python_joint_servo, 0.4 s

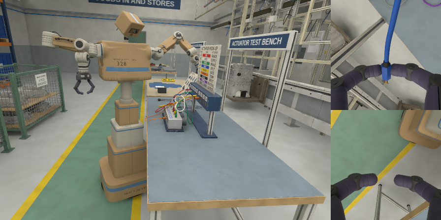R joints 113 61 -110 127 -84 9 48, 298 -358 242, -1 0 -100, -29 96 0, 22, tips 0 -20 130, 0 19 131. L joints 27 130 -71 110 -28 -10 116, 163 766 288, 24 54 -81, -81 -34 -47, 8, tips 0 13 130, 0 -12 130. Torso joints 597. Base. Camera 1571 -449 550, -83 46 -32, 46 88 5
right.servo_j([1.967, 1.063, -1.916, 2.220, -1.462, 0.154, 0.835])
right.gripper.move(0.022)
right.move_thumb(0.000, -0.020, 0.130)
right.move_index(0.000, 0.019, 0.131)
left.servo_j([0.479, 2.271, -1.236, 1.912, -0.494, -0.178, 2.028])
left.gripper.move(0.008)
left.move_thumb(0.000, 0.013, 0.130)
left.move_index(0.000, -0.012, 0.130)
torso.move(0.597)
base.move(0.000, 0.000, 0.000)

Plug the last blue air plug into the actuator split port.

right.servo_j([1.965, 1.067, -1.918, 2.213, -1.461, 0.153, 0.825])
left.servo_j([0.476, 2.273, -1.229, 1.920, -0.499, -0.183, 2.035])
left.gripper.move(0.000)
left.move_thumb(0.000, 0.008, 0.127)
left.move_index(0.000, -0.002, 0.125)
base.move(0.023, -0.052, 0.069)
